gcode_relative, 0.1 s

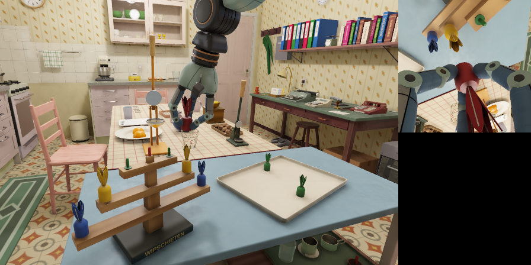R 505 253 1035, 26 17 -95, 70 65 31, 23, tips 0 -18 146, 18 10 146, -18 10 145. Base. Camera -51 395 1177, 92 -28 -29, -29 -96 2

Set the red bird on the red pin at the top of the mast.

G91 G1 X-9.7 Y19.7 Z1.5 A-0.5 B1.3 C1.3 S8.6
